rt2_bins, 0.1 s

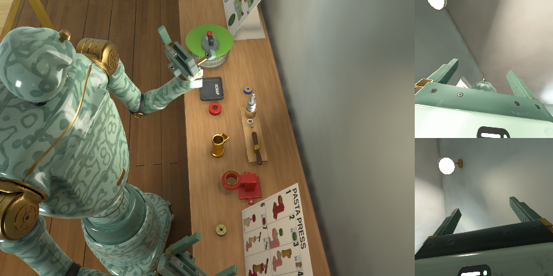R 506 -210 463, 65 45 61, 75 -28 -60, 110. L 293 250 601, -5 -33 94, -79 59 17, 110. Camera 533 -356 1198, -13 50 -85, 97 24 -1

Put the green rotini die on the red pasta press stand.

0 138 136 114 127 142 126 0 141 114 129 139 144 129 0
